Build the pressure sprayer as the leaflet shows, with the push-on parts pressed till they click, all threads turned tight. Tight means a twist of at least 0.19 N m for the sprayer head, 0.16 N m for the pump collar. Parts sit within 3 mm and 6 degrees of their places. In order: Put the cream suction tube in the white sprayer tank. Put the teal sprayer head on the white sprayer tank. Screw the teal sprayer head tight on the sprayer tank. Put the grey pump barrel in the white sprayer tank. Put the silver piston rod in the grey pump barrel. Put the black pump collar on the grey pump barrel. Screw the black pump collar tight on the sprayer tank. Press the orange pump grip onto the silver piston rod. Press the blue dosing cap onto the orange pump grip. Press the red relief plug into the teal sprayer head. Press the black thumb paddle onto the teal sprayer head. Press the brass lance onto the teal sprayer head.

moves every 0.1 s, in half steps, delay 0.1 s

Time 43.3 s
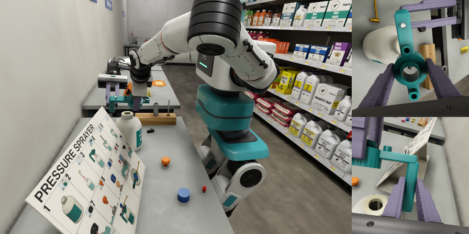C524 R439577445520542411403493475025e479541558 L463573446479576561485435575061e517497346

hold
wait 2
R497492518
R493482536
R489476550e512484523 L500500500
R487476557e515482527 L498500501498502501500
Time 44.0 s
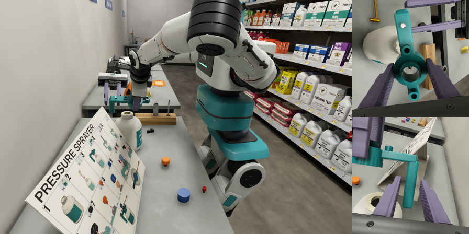C524 R438575449520542411403493475038e480541560 L463573446479576561485436575061e517497346

R485478570e518484530 L497502503492512507500
R485478585 L494504506482524514500
R482478600 L487508511471538520500
R481482609 L483508514464550524500e462480557
R482486613 L480508515460562526500e456482567
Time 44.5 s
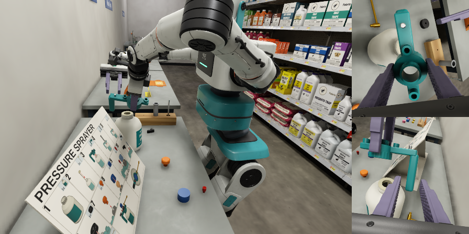C524 R434569469519542411403493476038e485537568 L462574448482582554504445584061e513496351

R483488611 L478506518457568524500
R484490600 L480508517458572520500
R487492584 L478508518461574515500
R491494562 L478508516461576510500
R493496542 L480508515465576507500
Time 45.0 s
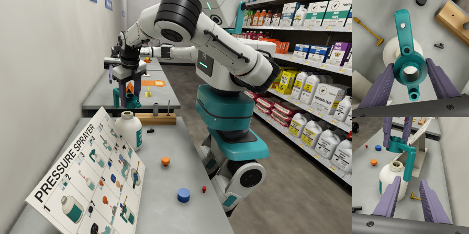C524 R430566497519542411403493476038e490535574 L456576452492596528566484574061e500494371

R496498520 L483512512470572504500
R499500504 L488514508473564500500
L493512504480548498500
L496510501487532498500
L497506499494518500500
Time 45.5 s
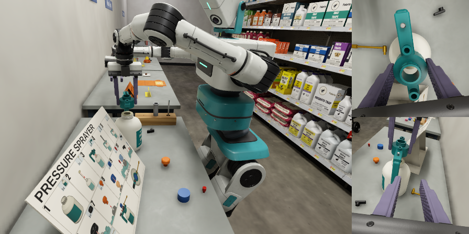C524 R429565503520542411403493475038e490535574 L452579455501600503597499524061e493499391

hold
hold
L502514499502498499500
L502530499
L500536500
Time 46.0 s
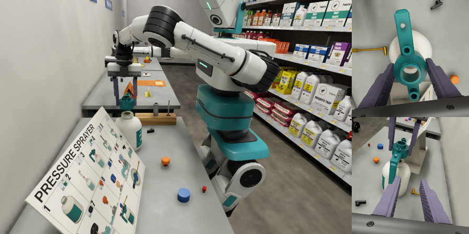C524 R429565503520542411403493475038e490535574 L452581455501600500599499516061e492500393

L501528502e497508503
L501524502e497506505
L500520500e498506501
L499512498
hold
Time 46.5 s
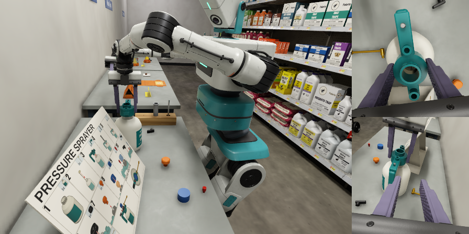C524 R429565503520542411403493475038e490535574 L452589455501600500599499517061e491503393

hold
hold
L498502501500500500512
hold
hold
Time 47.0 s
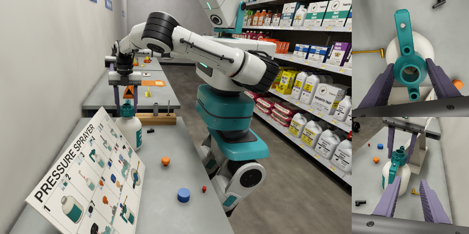C524 R429565503520542411403493475038e490535574 L452589455501600500599499517061e491503393

hold
hold
hold
R505516490497500499500 L500480500
R510536480497498499524 L500462500500498500500
R518558471495498497500e502518499 L496454501500484500500
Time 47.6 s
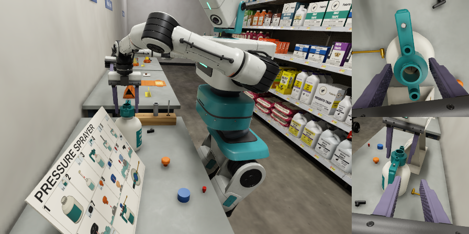C524 R429567502520541411403493475038e490536574 L452588455501600500599499517073e491503393

R524574463494498496540 L490456503499468498478
R528590457492498494539 L484464509499448498500
R529598453492496494540 L479474513500430500460
R528602451492496494538 L473480515498420501460
R530602450492498494500 L471482516498416501460
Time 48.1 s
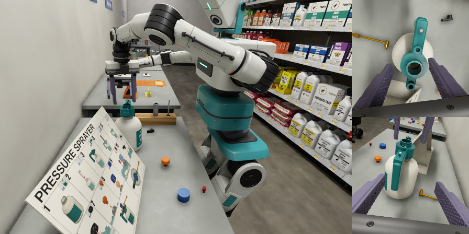C524 R436588492524535409404496473111e490545571 L449577457501600501585498552061e493498397

R531600448492498494500 L471484516498414501461
R531594446494498496500 L469484514498414501500e507494540
R529582446494498496500 L470486516501414502500
R526566450494498496500 L471488516501416502500
R519542456497498497500 L475494514500426500500
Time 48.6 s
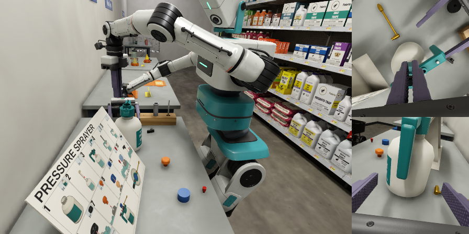C524 R444613478528527408404499471128e488560561 L441573461501600500522499598000e493497408

R512524467499498498500 L478500511500438500500
R506510481 L487504506498452501500e497518516
R503504495500500500500 L495506504498466501500
R500500500 L498506501500484500500
L498502501501496502500
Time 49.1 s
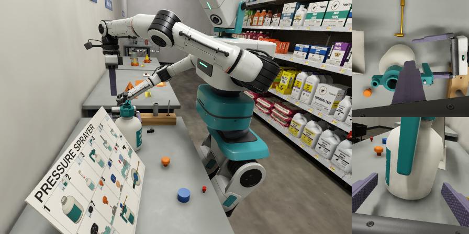C524 R447620470530524408405500469128e488565556 L436573463500600500469500595000e493501415

hold
hold
hold
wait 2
R499500503
hold
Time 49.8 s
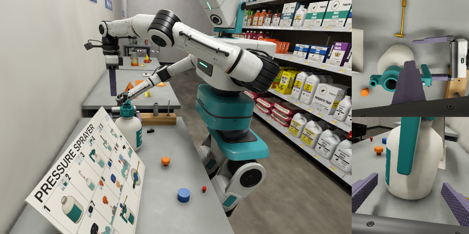C524 R447620470530524408405500469128e488565556 L436573464500600500467500594000e493501414

R500500500
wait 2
R506504485 L502520499
R512508471e496502493 L503542497
R514512458499500498500e496504489 L501560497
R514512451 L500566500
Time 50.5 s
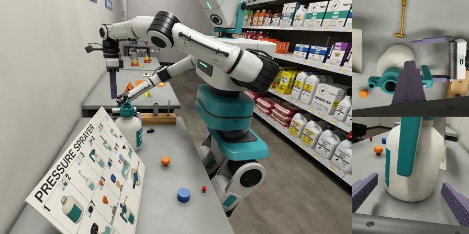C524 R448621467530524408405500469128e487565555 L436577463500600500467500594000e492502413

R517514450 L501560502
R516512453 L500546500
R512510460 L500524500
R509508470500500500495
R505504484 L500500500
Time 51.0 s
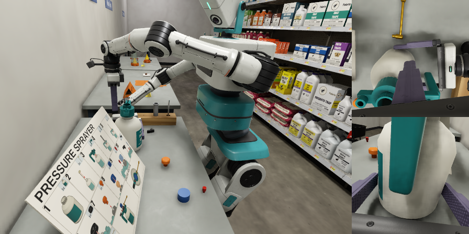C524 R452624455530524408405500469128e487568551 L436591463500600500467500594000e490508413

R501502496
hold
R500500500500500500495
hold
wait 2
L511500515
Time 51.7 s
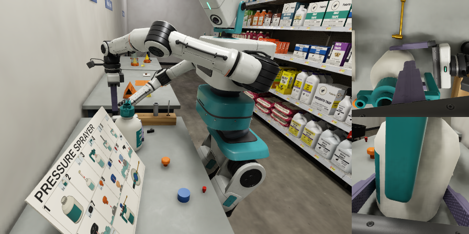C524 R453624453530524408405500469122e487569550 L436591463500600500467500594000e490508413

L522500529
L530500534
L537500530
L549500526
L559498521
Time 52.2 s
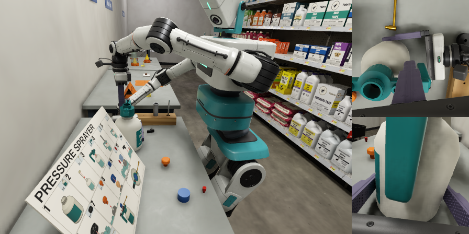C524 R453624453530524408405500469122e487569550 L444591470499600500467500595000e491506415

L578498506
L591500487
L587500457e511456437
L575500432e513460422
L549500411e516466415
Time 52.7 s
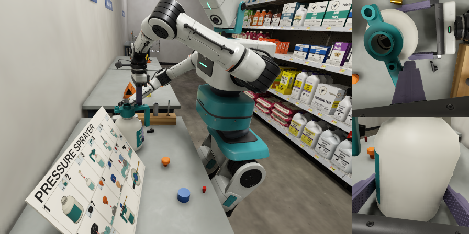C524 R453624453530524408405500469122e487569550 L465591466499600500467499594000e494495405

L522500398
L484502400
L454502410
L425502432
L406500457
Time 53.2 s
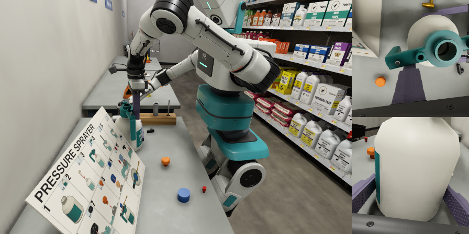C524 R453624453530524408405501469122e487569550 L463591441500600501467499594000e498491383

R501502502501500502500 L398500491
L401500524
L415500557
L436500582
R500500500 L467500599
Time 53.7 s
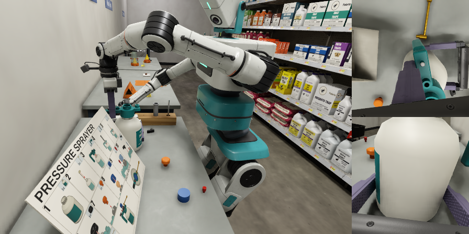C524 R453624453529524407405500470122e487569550 L438591446501600500467500595000e491503393

L497500606
L532500597
L560500581
L585498554
L599498527e515444481
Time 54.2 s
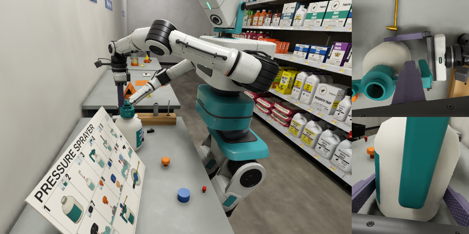C524 R453624453530524408405500469122e487569550 L444591470500600500467500595000e491507413

L599498489e516438459
L593500457
L576500429
L551500410
L516500400
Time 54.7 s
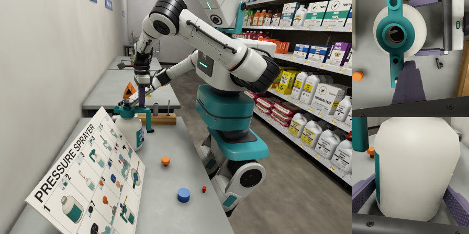C524 R453624453530524408405500469122e487569550 L468590461499600500467499594000e495492401

L486502397
L452502410
L427502429
L405500461
L398500491
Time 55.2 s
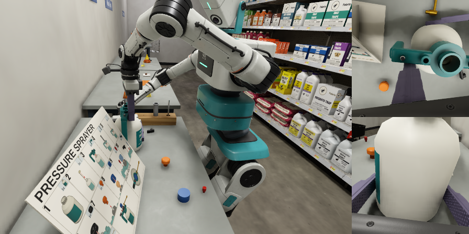C524 R453624453530524408405501470122e487569550 L457591438500600501467499594000e498492382

L402500528
L414500558
L439500583
L467500599
L500500605
